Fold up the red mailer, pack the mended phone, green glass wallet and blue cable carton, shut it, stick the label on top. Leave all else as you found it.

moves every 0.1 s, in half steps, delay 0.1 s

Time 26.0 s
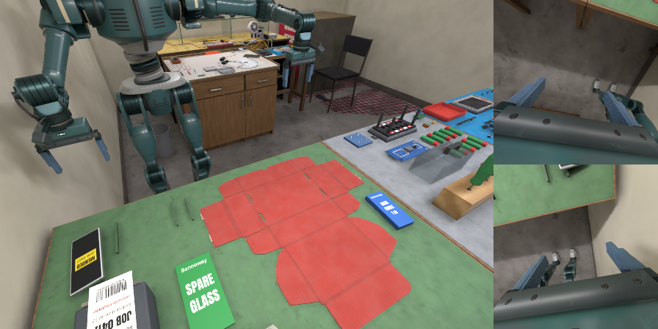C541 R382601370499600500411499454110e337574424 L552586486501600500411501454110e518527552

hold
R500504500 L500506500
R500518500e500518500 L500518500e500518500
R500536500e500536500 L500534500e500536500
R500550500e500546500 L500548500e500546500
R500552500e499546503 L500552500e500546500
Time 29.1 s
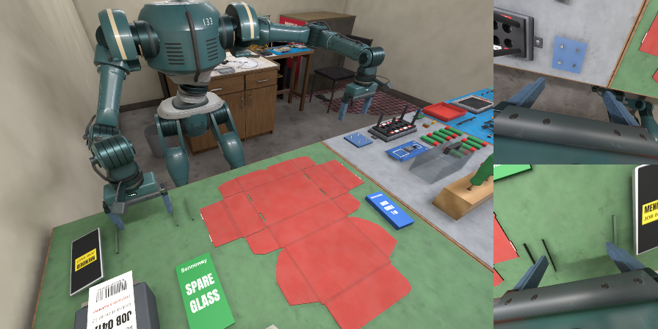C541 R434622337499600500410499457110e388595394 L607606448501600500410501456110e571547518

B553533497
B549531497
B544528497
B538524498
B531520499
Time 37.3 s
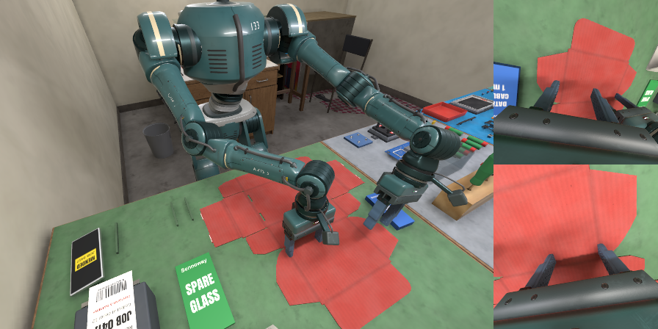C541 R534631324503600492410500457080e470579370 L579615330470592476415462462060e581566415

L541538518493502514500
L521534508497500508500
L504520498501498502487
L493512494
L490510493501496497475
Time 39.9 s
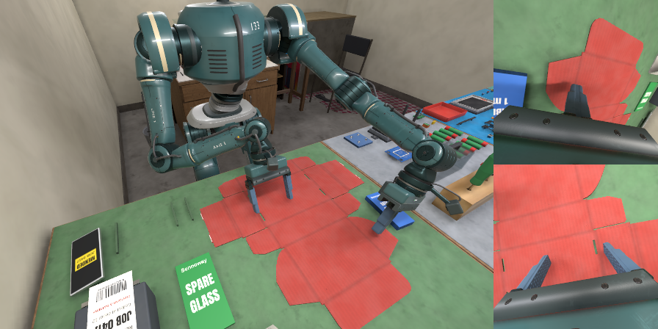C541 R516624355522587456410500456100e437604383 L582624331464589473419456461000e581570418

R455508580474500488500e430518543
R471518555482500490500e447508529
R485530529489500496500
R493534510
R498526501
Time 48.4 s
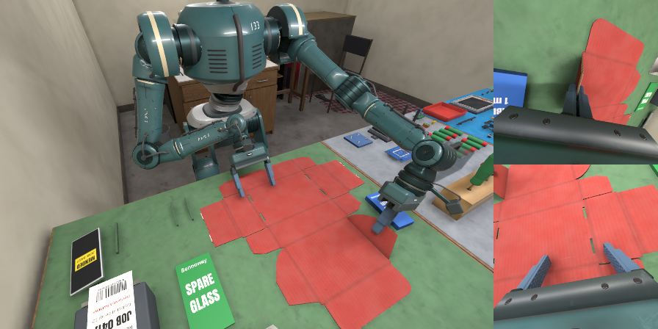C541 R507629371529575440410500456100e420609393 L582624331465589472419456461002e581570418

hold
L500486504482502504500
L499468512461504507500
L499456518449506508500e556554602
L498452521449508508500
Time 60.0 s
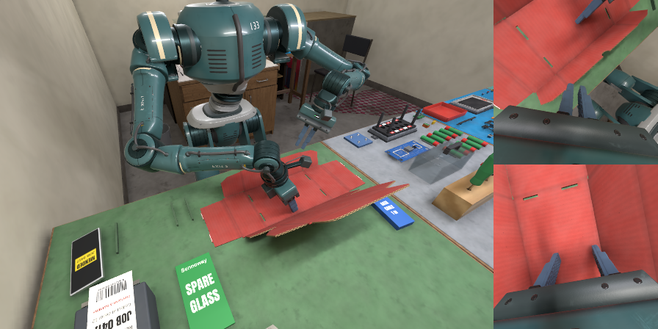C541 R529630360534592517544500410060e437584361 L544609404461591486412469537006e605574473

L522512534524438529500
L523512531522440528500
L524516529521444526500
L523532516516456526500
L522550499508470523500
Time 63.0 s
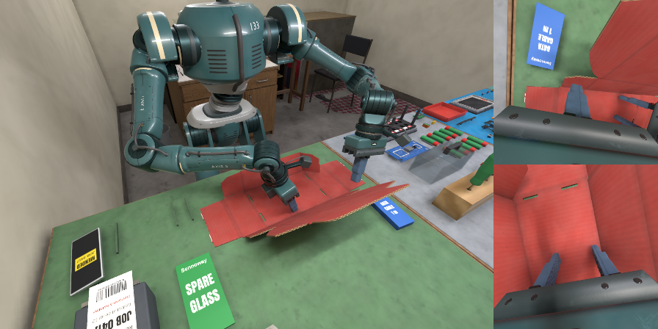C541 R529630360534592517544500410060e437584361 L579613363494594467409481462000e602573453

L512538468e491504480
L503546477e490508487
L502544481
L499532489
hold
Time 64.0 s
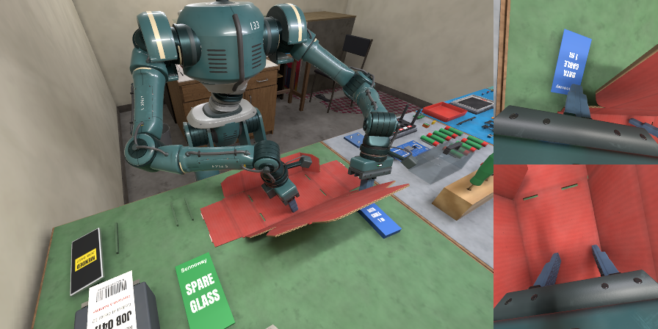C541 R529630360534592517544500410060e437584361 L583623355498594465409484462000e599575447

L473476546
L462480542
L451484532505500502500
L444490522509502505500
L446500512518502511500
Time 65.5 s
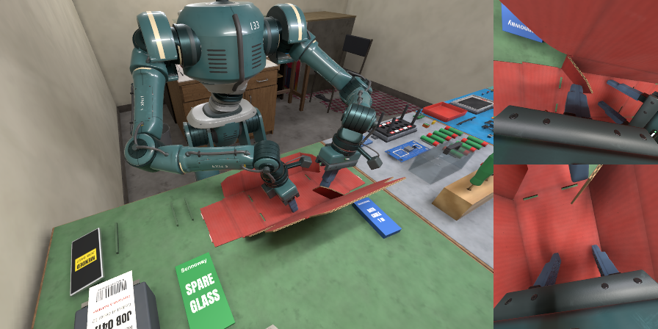C541 R529630360534592517544500410060e437584361 L557618366481598491412479458000e594577439

L544476568
L567488568502500499500e543472579
L585502564503500497540e540466581
L596516559505500491540
L593526549506500489540
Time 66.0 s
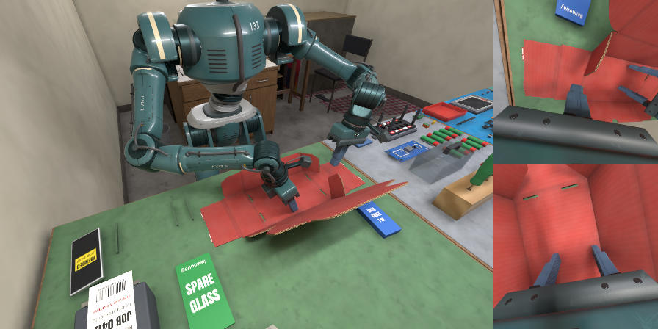C541 R529630360534592517544500410060e437584361 L570613384481598490412479458003e605571459

L574540536506500489540
L552552522506500489539
L528560509507500490500
L512558503505500491500
L504550498
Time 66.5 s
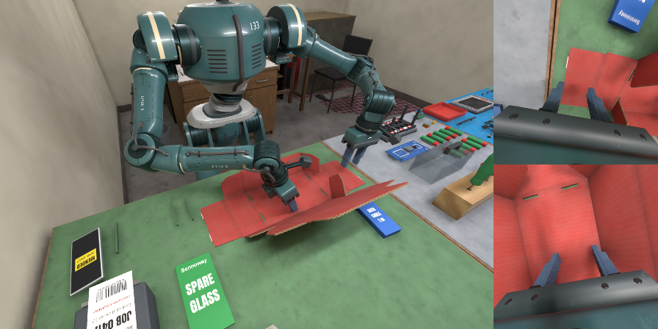C541 R529630360534592517544500410060e437584361 L586623394491599495410490457048e607569469

L502540499
L501524497
L501512497
hold
hold
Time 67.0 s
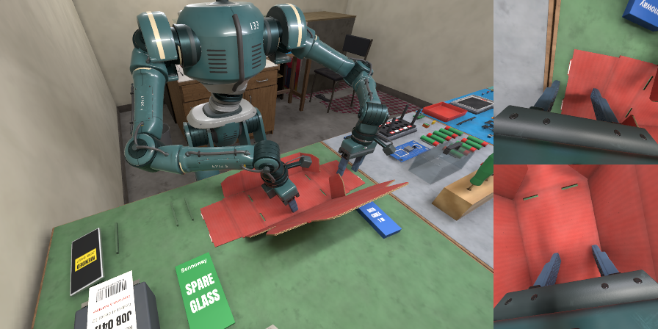C541 R529630360534592517544500410060e437584361 L587631394493600496410492457060e606572469

L490504492
L481502487
L475502485
L482502489
L488498492
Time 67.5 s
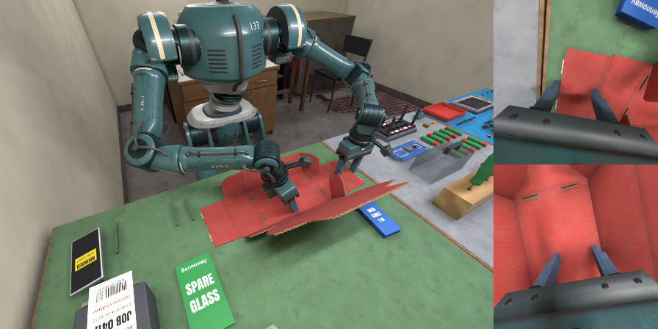C541 R529630360534592517544500410060e437584361 L584631392494600496410493457060e605573467

L489492494
L488480492
L486470493499502507500
L482464490498502510500
L476462487496500511500
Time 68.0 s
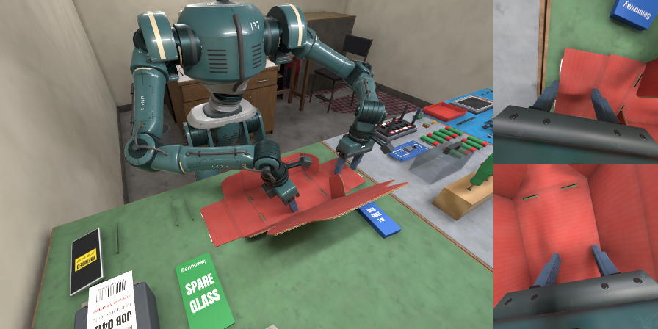C541 R529630360534592517544500410060e437584361 L583627392494600497410493457061e605572466

L469462486494500511500
L463464482494502511500
L458470480495502513500
L452476478495502513500
L450486477495502513500
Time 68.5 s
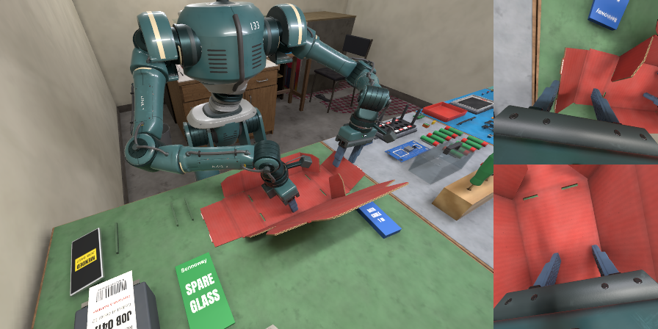C541 R529630360534592517544500410060e437584361 L578616389488599494411487457061e606571464

L449494475497502512500
L450504477496500511500
L460510481496500511500
L500510500493502519500
L542506520490500527500
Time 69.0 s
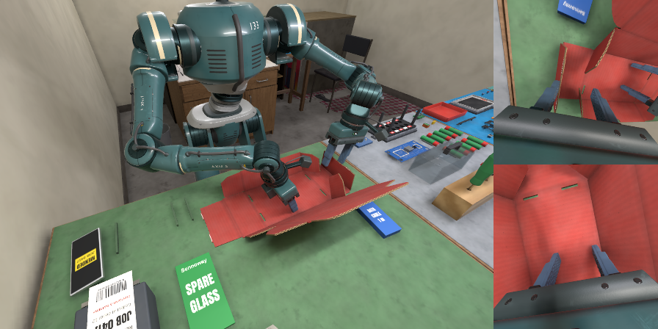C541 R529630360535592517544500410060e437584361 L567612384482598490412480457059e603573457

L569512530488500532500
L567522531488500532500
L558536526488500526500e509482566
L549544519491500519500
L528538509494500511500
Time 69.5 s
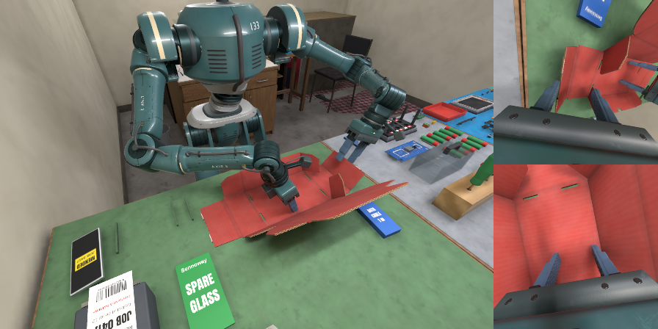C541 R529630360534592517544500410060e437584361 L580616391460589481419455462060e607569476

L506526499498500505489
L490514493
L485508491501500502476
L487502491
L490500493500500500481
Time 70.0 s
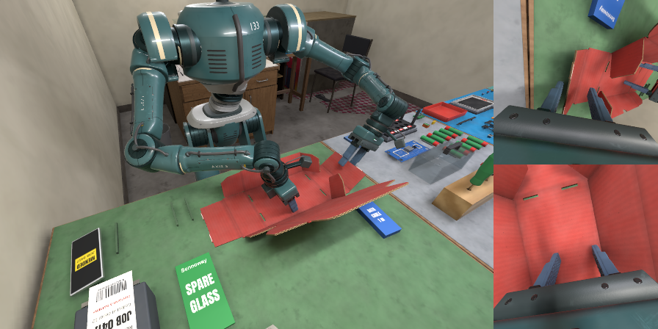C541 R529630360534592517544500410060e437584361 L581622391455587478422450463042e606570478

L493496494
L495496494
L497498495
hold
hold
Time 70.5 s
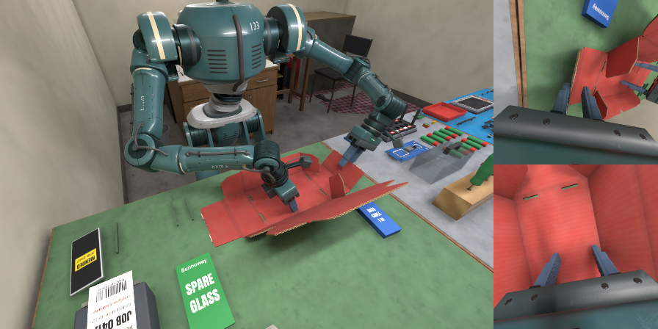C541 R529630360534592517544500410060e437584361 L579620390455587478422450463023e606571477

hold
hold
L501504497
hold
hold
hold
L501502497500500500477
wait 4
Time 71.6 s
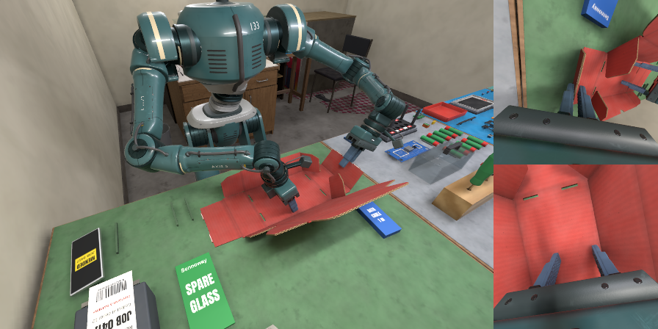C541 R529630360534592517544500410060e437584361 L579621390455587478422450463005e606571477

L498502496501500502500
L493492494504500494500
L484474490510500480500
L474458486514502469500
L468454484516502468500
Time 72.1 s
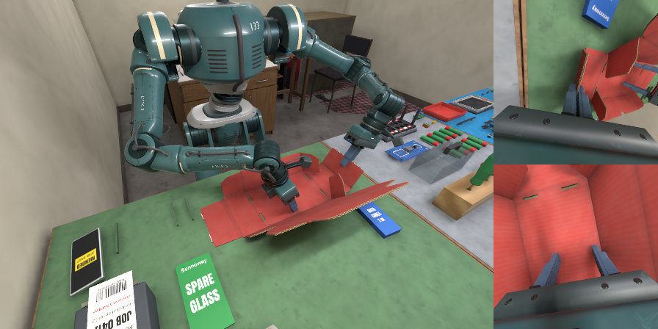C541 R529630360534592517544500410060e437584361 L579619390460589480420455461002e606570474

L463458482514502469500
L459460479515502471500
L454464477513502472500
L449470475512502474500e480484410
L446478474511502475500e480468410
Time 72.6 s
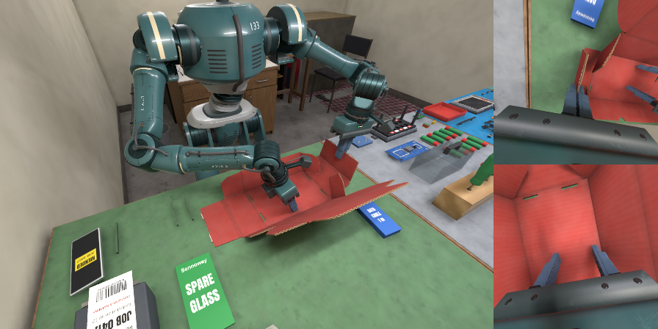C541 R529630360534592517544500410060e437584361 L570607386493600496410492456002e604569454

L446486474511502477500e477460412
L449494475510502478500e474458420
L449500475510502480500e466462421
L460504481507502486500e469476442
L477506489502502495500e483490473
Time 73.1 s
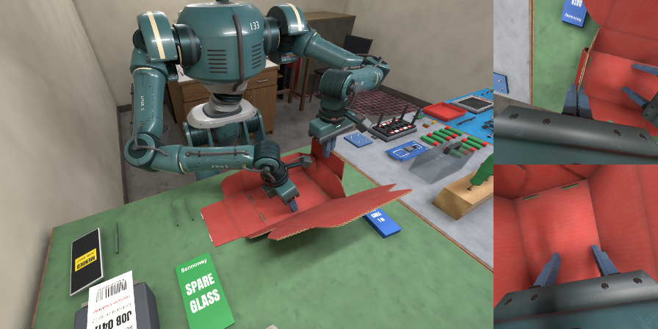C541 R529630360534592517544500410060e437584361 L558601380516598508412518457002e598559431

L508510503497500508500e515492517
L539516517490500522500e552480569
L561524527486500531500e568478605
L564534530485500535500
L552534522487500530540
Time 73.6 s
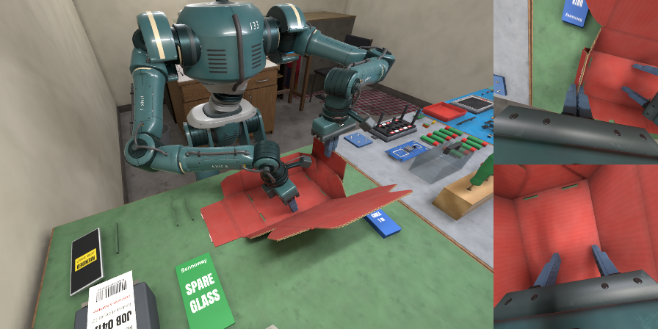C541 R529630360534592517544500410060e437584361 L563602382508600503410509456002e604554439

L534526515492500521540
L521508508495500513540
L515488504497500508540
L512466501498504505540
L507444501499508503540
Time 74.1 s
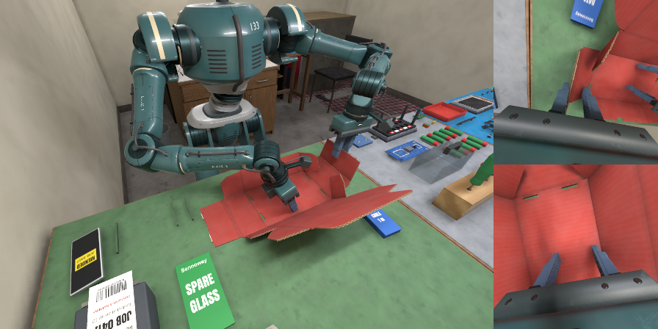C541 R529630360534592517544500410060e437584361 L571605386492600495410490457030e610554455

L493438494498522501540
L473450488496546500500
L456470481491564500533
L448482478491572500500
R499514503 L446496474493574499500
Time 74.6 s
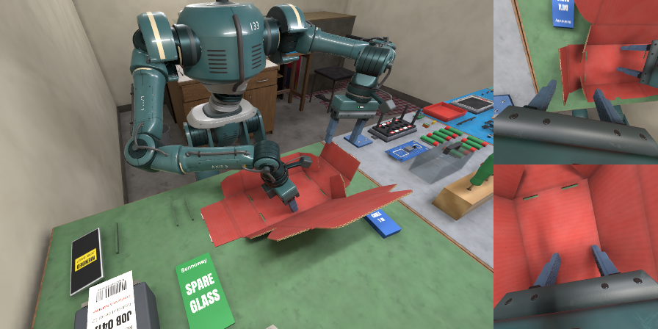C541 R529630360534592517544500410060e437584361 L566592385489599494402488486075e609551451

R497482503499502503500 L444510473492574497500e482500451
R485450507503510501460 L443522471492574497500
R465428510509520500460 L441526472491574495500
R438432513514532502460 L442538474491570495500
R422440518520542504460 L444554475492564497500
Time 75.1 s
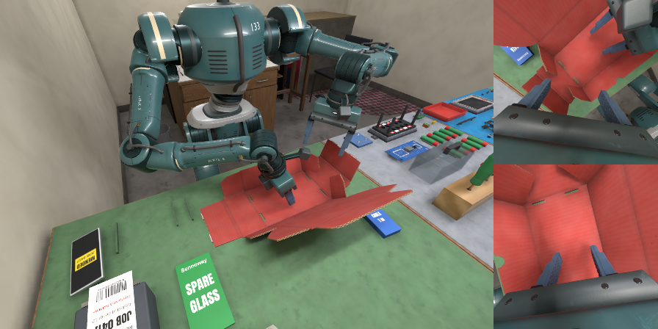C541 R526622361535592517537503407051e433582359 L552594378488599495415493552090e604552438

R415446521524548504460 L451574479492556497500
R416450523526550503467 L458592480493548499500
R421462525528552504500 L466600483494538501500
R427478529531554505500 L472596487496528500500
R434496535533556505500 L481580493496520500500
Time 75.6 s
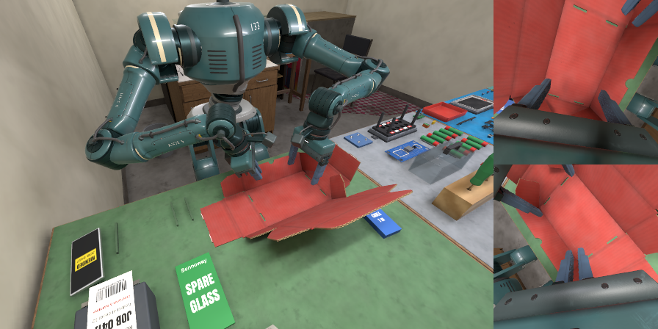C541 R505607366539590519496523403006e412581361 L539615372488599494449499586090e596562430

R442510536536556506500 L492564497
R447516538536556506500 L497552499e492516502
R450518534536556506500 L499544498
R450520534537556505500 L500534500500500500500
R452522533537556505500 L500524500
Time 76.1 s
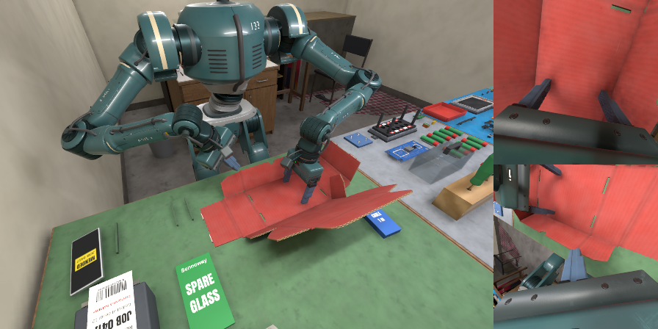C541 R489609375547585524449548429000e392580372 L537631370488599494457500590090e593568429

R461532520532546503500 L500526500
R477548502525532497500
R491560486516518492500
R503568477510508489500
R507558477507502490500
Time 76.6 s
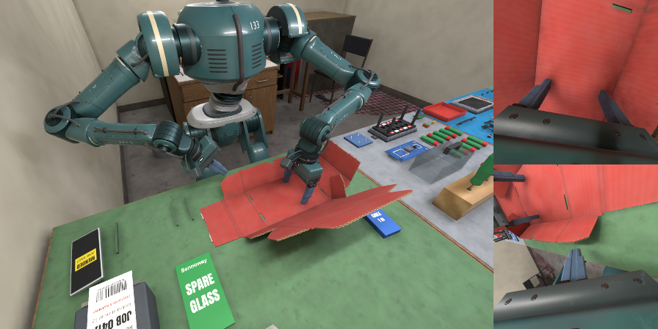C541 R481619379556578527430562465000e377575383 L537631370488599494457500590090e593568429

R507536486504500494500
R503514492
hold
hold
hold
hold
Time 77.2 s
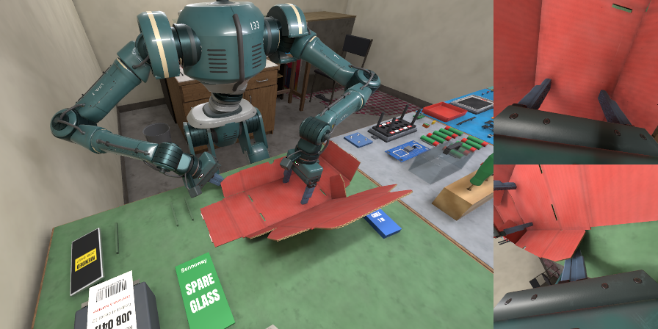C541 R482627377560574529433567468000e378579385 L537631370488599494457500590090e593568429

hold
R501502497
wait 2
R507492472
R517480450
R530472446
R542474458
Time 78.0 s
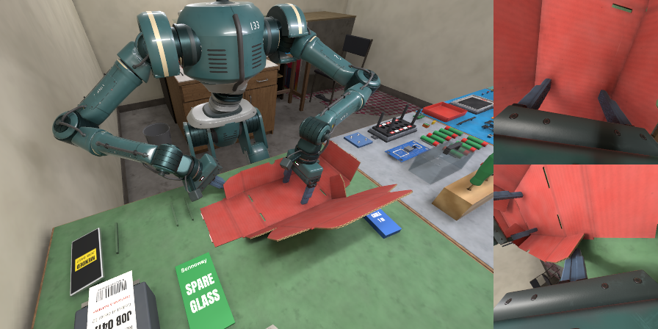C541 R484624370560574529433567468000e380580382 L537631370488599494457500590090e593568429

R553476471
R561480485
R563486502
R560496514
R548504524
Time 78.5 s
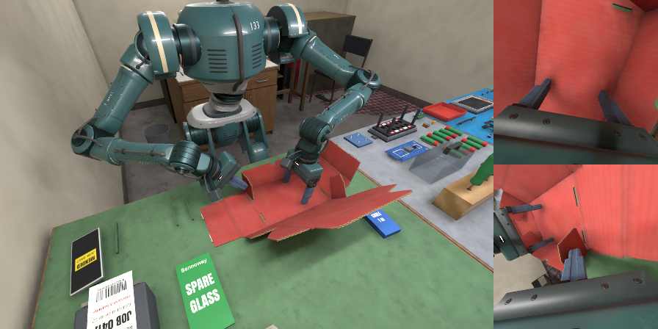C541 R498619367560575529433567468000e394586375 L537631370488599494457500590090e593568429

R539508528
R523506520
R509502500501500502500
R498488461495500513500
R493474428487500524500
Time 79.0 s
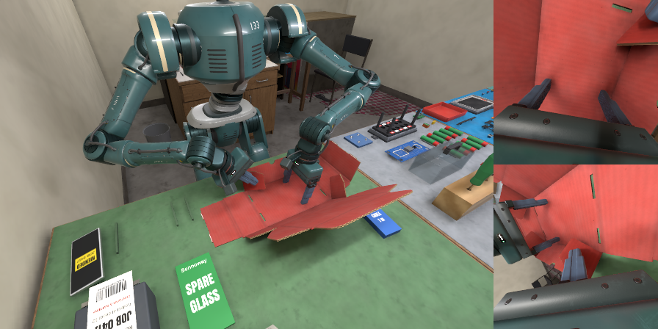C541 R504620371559575529432566468000e400590375 L537631370488599494457500590090e593568429

R492470407480500529500
R492478402476502529500
R495490394467504524500
R497498389459506521500
R496502387456506520500
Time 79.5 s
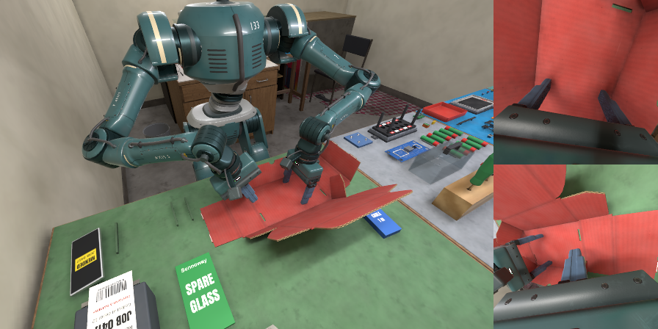C541 R503614346540591508419539457000e410582363 L537631370488599494457500590090e593568429

R499500388458506519500e529472473
R506504403469504514500e531478477
R514510421482504508500e533488485
R519526450491502504500e528500494
R517538470
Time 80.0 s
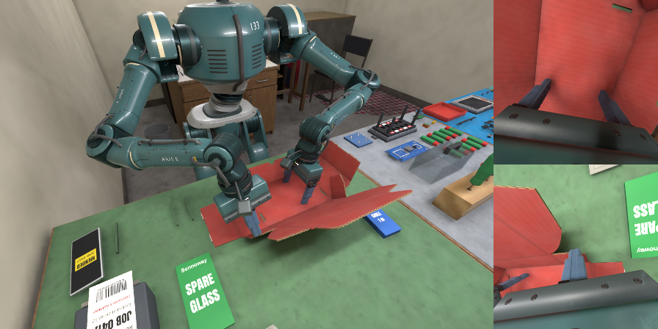C541 R504615321528594481413516453000e419576357 L537631370488599494457500590090e593568429

R517546484
R513544490
R499518512
R485488535
R486474551
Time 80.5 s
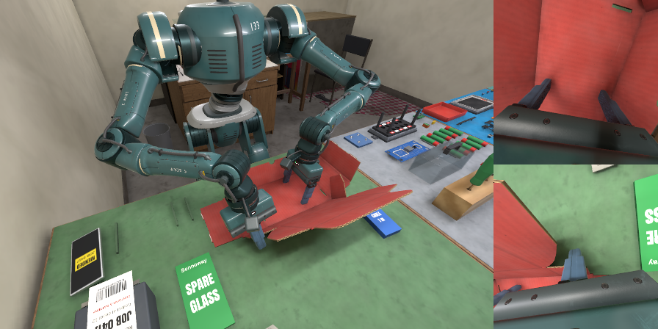C541 R506622321528594479413515453000e422579358 L537631370488599494457500590090e593568429

R493478556
R509482558504500500500
R520488557510498502500
R525498550522498505500
R526508543533500509500
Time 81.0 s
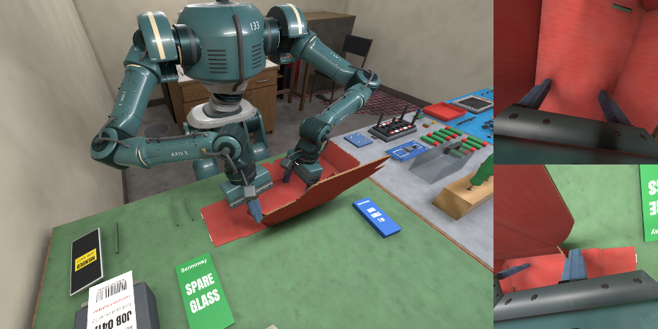C541 R506616334527594481413516453000e419579359 L537631370488599494457500590090e593568429

R528512538536500512500
R531512534534498511500
R540512525523498507500
R545514517
R534510506504500500500
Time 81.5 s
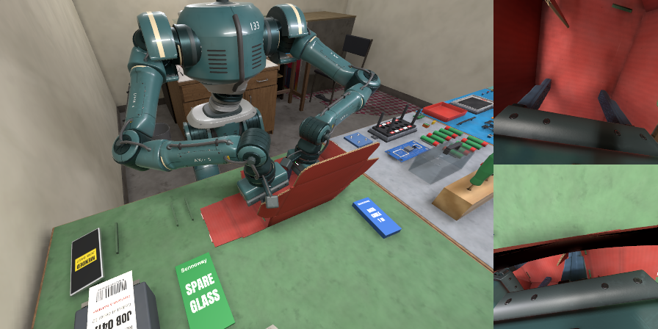C541 R514619344519598508412520457000e432580358 L537631370488599494457500590090e593568429

R510502502
R477486513501500497500
R449472528502500495500
R430468526
R418476514e419488502
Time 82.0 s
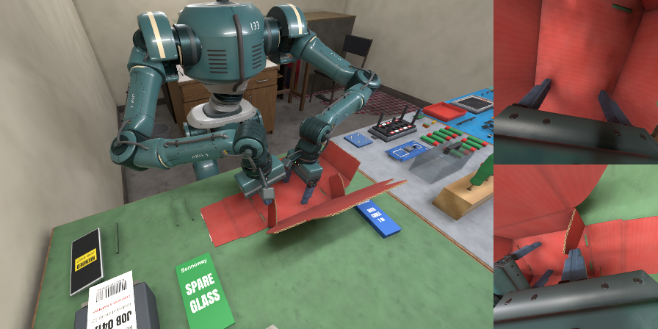C541 R510615349521597509412523458000e430581358 L537631370488599494457500590090e593568429

R407488494500500504500
R395502478499500507540
R393516464498500510540
R400526460496500511540
R425540466494500511540
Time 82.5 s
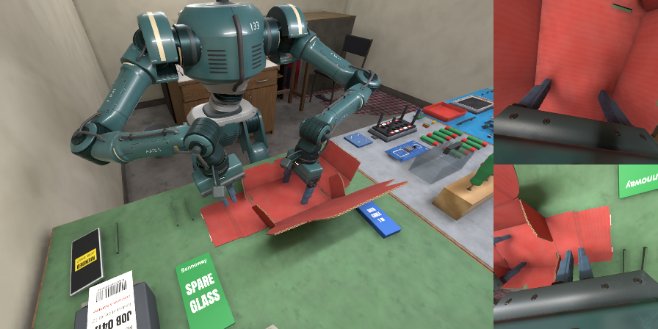C541 R484614345516598508411518458015e407577360 L537631370488599494457500590090e593568429

R451552474495500513540
R475558483497500512500
R490558492497500508500
R498550496498500505500
R500540500
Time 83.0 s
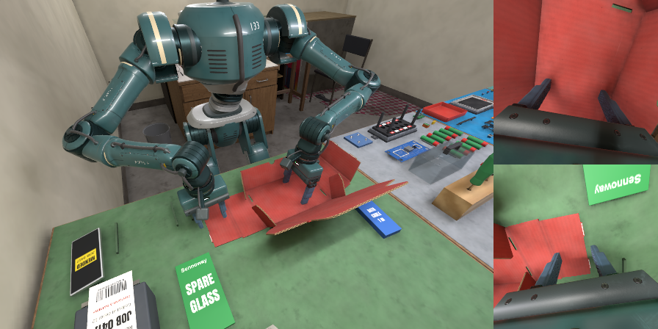C541 R475627340508600504410509457060e400577364 L537631370488599494457500590090e593568429

R501524497
R501512497
hold
hold
R512504501
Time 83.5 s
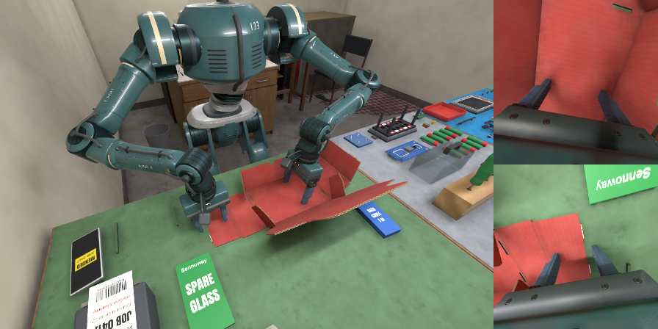C541 R475631341506600503410507457060e401579365 L537631370488599494457500590090e593568429

R522502505
R526502508
R521500508
R513498505
R512492503
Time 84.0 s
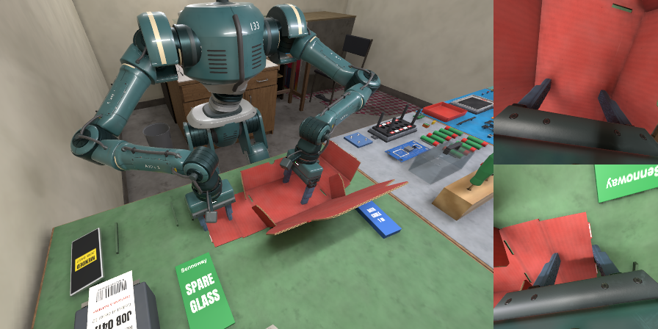C541 R478631342506600503410506457062e404580364 L537631370488599494457500590090e593568429

R513480505502498495500
R516470506503498492500
R521462508505500491500
R527460510505500491500
R533460514506498489500
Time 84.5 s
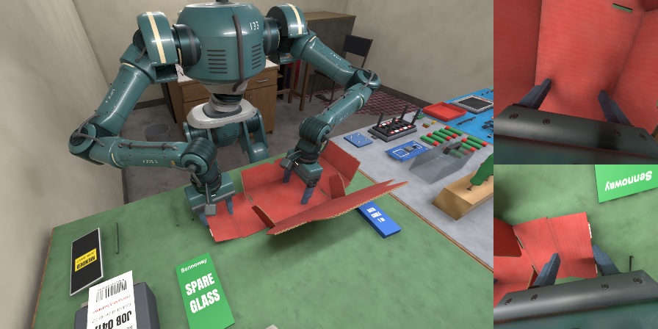C541 R479624342508600504410509458062e404579363 L537631370488599494457500590090e593568429

R538464516506498489500
R544470519506498489500
R549476521506498489500
R552486522507498486500
R552496522508500488500
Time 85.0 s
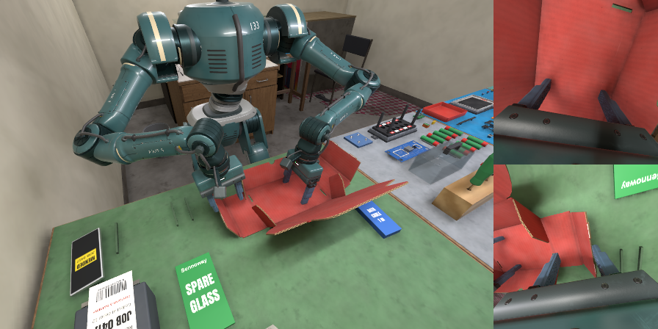C541 R487614346514599506411515457061e408577361 L537631370488599494457501590090e593568429

R549504521507500490500
R541510516507500490500
R501508497508500483500
R457504478512500474500
R433510465514500469500e398486536
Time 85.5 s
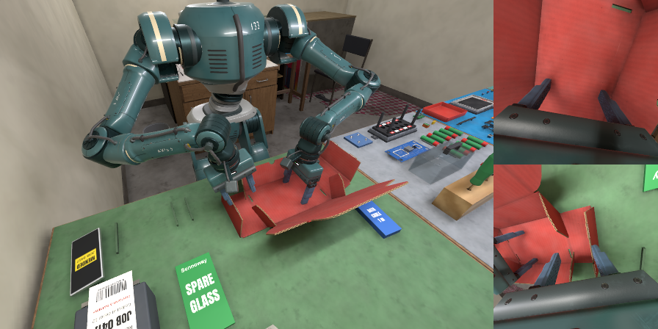C541 R493612349524596511413527458060e412580361 L537631370488599494457501590090e593568429

R433520465515500471500
R442534470511500475500
R453544475509500481500
R474538486506500489500
R496526495502500495489
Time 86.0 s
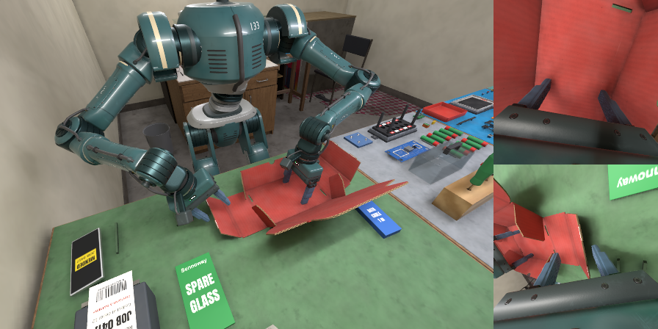C541 R478619342544587521421549462060e392577370 L537631370488599494457500590090e593568429

R512514501
R518510505501500502478
R517502503
R512498503500500500483
R510496502
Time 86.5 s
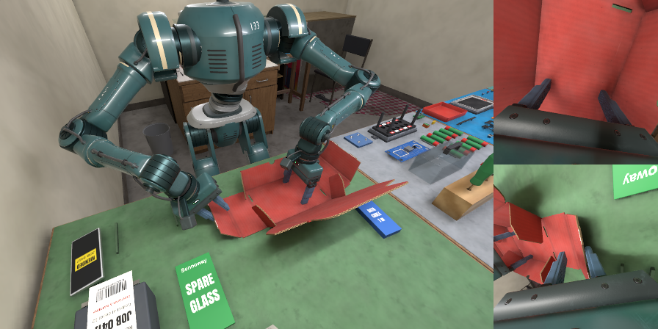C541 R481621343545587521422550462031e393579370 L537631370488599494457500590090e593568429

R507496501
R506498499
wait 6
R501504497
hold
hold
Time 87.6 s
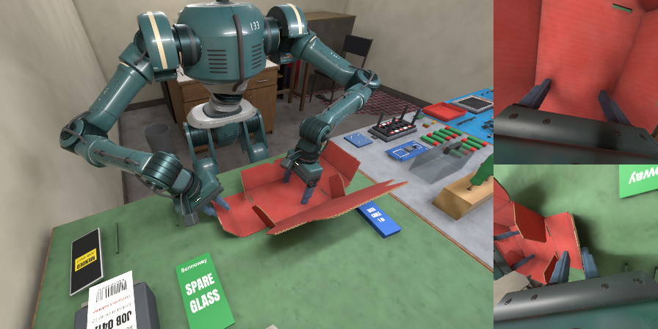C541 R482620344545587521422550462023e393579370 L537631370488599494457500590090e593568429

hold
R502502499502500499477
hold
R501502497
hold
hold
